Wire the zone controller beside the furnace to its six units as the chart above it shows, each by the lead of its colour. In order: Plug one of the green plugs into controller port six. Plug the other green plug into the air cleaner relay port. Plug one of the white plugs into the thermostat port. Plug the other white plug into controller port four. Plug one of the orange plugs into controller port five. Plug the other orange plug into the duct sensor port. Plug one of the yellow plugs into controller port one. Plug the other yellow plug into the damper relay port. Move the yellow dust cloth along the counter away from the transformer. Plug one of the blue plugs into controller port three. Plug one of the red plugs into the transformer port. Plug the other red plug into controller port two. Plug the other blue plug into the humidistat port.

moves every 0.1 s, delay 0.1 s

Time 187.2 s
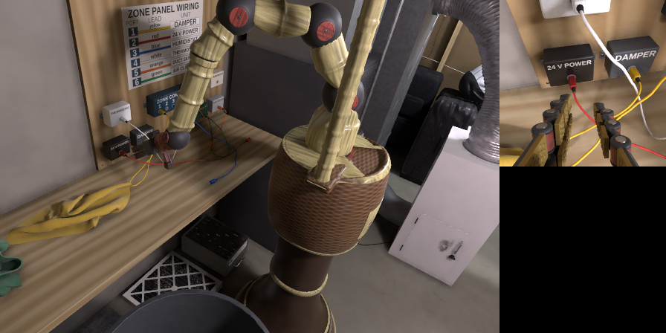C535 R416687516442561553568500574028e498545482

R550489521501517500500
R546495533501516500500
R542499541500516499500
R539500544500517500500
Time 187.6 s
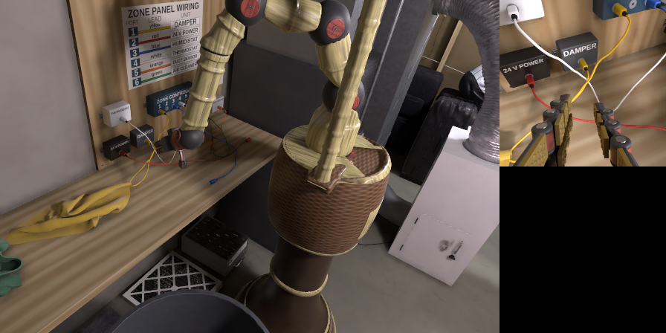C535 R436681519455561565582500557028e503539480

R539500544501517500500
R540501543501516500500
R539500543501516500500
R540500543500516500500
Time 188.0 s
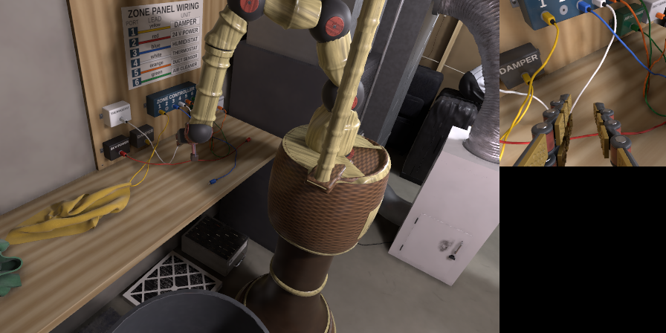C535 R455682538473561574594500534028e503538488

R539500543500516500500
R539500543501516500500
R539501543501516500500
R539501543501516500500
